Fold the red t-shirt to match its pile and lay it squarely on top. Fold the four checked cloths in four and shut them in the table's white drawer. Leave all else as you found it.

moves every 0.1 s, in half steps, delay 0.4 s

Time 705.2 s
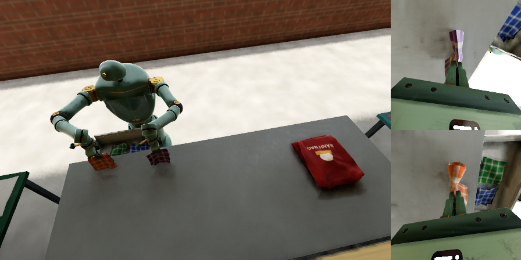C551 R339750401500600500457500590004e282709443 L430751408500600500467500594003e461719470

R469498539502468500500 L492496533500478500500
R471498539502468500500 L492496533500478502500
R471498539502468500500 L490498533500478502500
R471498541500468500500 L490498533500478500500
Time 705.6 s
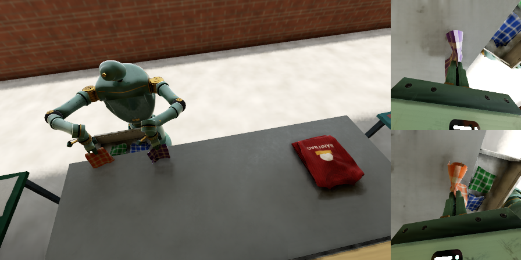C551 R333750409500600500437500578004e273709447 L429750414500600500452500588003e466716474

R471498543500468500500 L490498533502476500500
R468500549502468500500 L488498535502474500500
R468504551502468500500 L486498537500474500500
R466506554502468500500 L485498539500474500500
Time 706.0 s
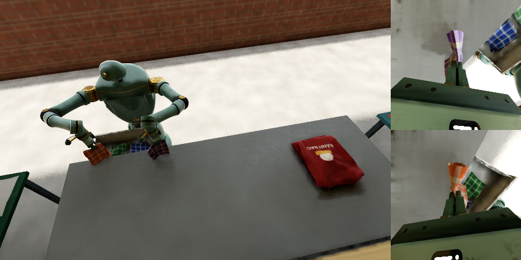C551 R326750418500600499419501559004e264709451 L427750422500600499437501578003e470714477

R465506556502468500500 L485498539500474500500
R467508559502468500500 L483498538500474500500
R469510557500468500500 L483498538502474500500
R470512553500468500500 L483498538502474502500
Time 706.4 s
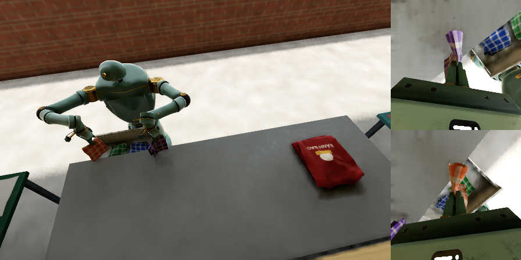C551 R319751429500600500408500538004e255709456 L424750429500600500423501564003e473711481

R472512549502468500500 L483498538500474502500
R475514541502468502500 L484500536500474500500
R480514536502468502500 L484500536500474500500
R483516526502470500500 L486498537502474500500
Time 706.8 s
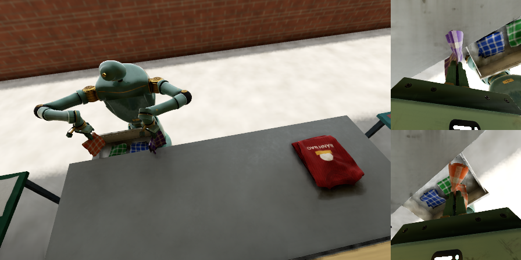C551 R313753439501600499402501519004e246711463 L421750436500600500414500551003e475708483

R488518519502474500500 L485498539502474500500e505492509
R490526513500484500500 L483498542500470500500
R491534511500492500500 L482498548500468500500
R491542511500496500500 L482498550500468500500
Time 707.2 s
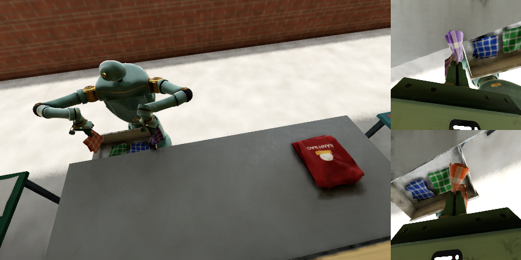C551 R309756446500600500400500496004e241713468 L418750444500600500406500534003e476705486

R491548509500496500500 L482498548502468500500
R493552507500496500500 L485498545502468502500
R495554506500496500500 L485498543500470502500
R498548504 L488500537500474500500
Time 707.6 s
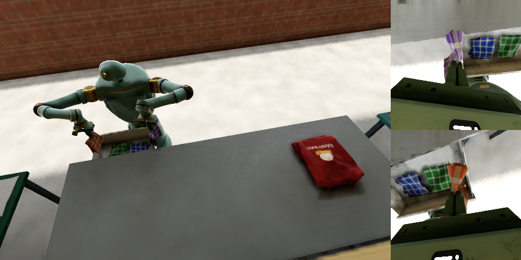C551 R307763448500600500401500487004e239716471 L414750453501600499401501512003e478702489

R500536502500498498500 L491500525502482500500
R500518500 L496498514502490500500
R500506502
hold
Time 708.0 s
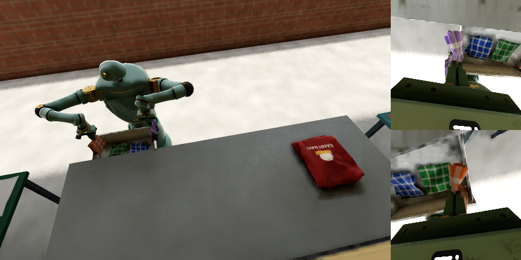C551 R306775449499600501401500485004e238721472 L411750462500600499400500490003e478698491

L500500500
R500498500
hold
hold
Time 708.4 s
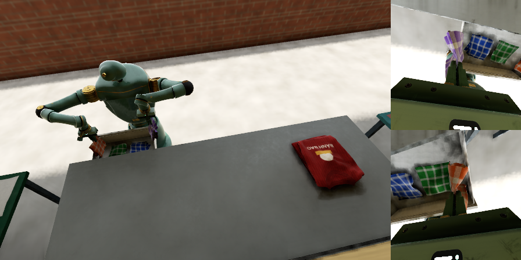C551 R306777449500600501401500485004e237722472 L411750463500600500401500486003e478697492

hold
hold
hold
hold
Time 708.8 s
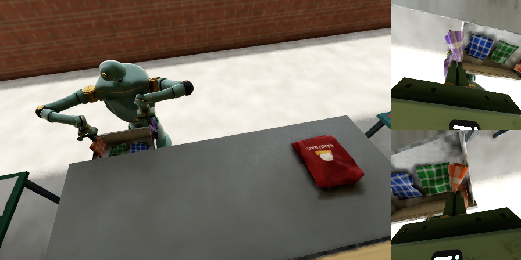C551 R306777449500600501401500485004e237722472 L411750463500600500401500486003e478697492

hold
hold
hold
hold
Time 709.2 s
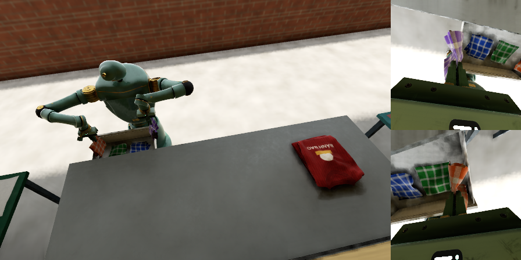C551 R306777449500600501401500485004e237722472 L411750463500600500401500486003e478697492

R496508500
R492518499498498500500
R490530499
R492538501498500502500
R500540502497500506500
